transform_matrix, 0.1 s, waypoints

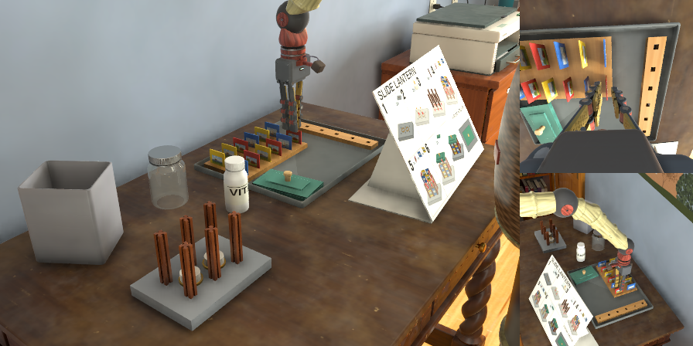R 675 -313 76, 0 0 -100, -38 -92 0, 20. Base. Camera 350 1041 629, 27 -85 -45, -96 -28 -3
matrix: 0.925 -0.381 -0.005 0.675 -0.381 -0.925 0.002 -0.313 -0.006 0.000 -1.000 0.076; gripper: 0.020
base: 0.000 0.000 0.000

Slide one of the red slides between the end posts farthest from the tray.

matrix: 0.926 -0.376 -0.010 0.675 -0.376 -0.926 -0.004 -0.313 -0.008 0.008 -1.000 0.062
base: 0.000 -0.001 0.001
